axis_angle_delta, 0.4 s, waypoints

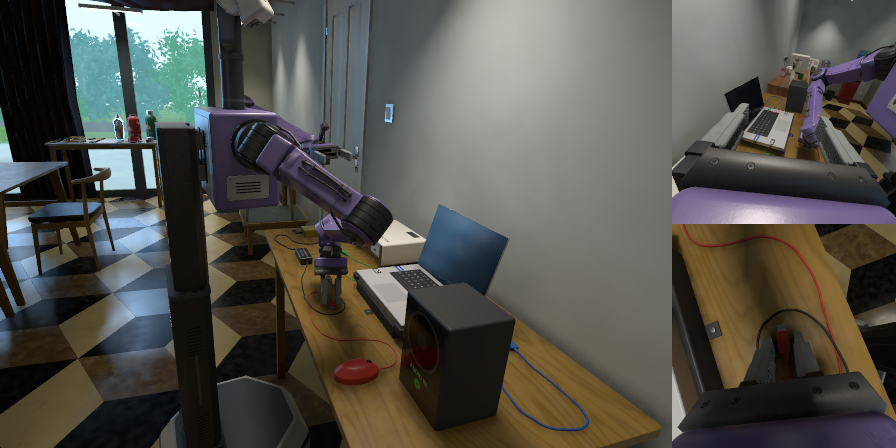R 260 -233 19, -17 -47 -87, -95 33 0, 29. L 415 90 378, 7 -99 -8, -100 -6 -3, 94. Base. Camera -168 -1138 585, 41 86 -31, 91 -42 3

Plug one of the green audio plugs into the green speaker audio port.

right position: 2.9 3.4 5.1; rotation: 0.00 -0.07 1.00 17.7
